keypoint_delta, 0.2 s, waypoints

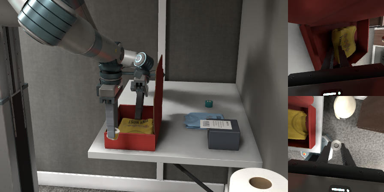R -103 506 1102, 0 100 0, -14 0 -99, 35. L -25 594 1423, -9 76 -65, -11 -65 -75, 18. Base. Camera 634, 0 33 94, 100 0 0

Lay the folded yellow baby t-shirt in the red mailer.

R500500500499500495501500504 L502494518500497497499498496 B500500500
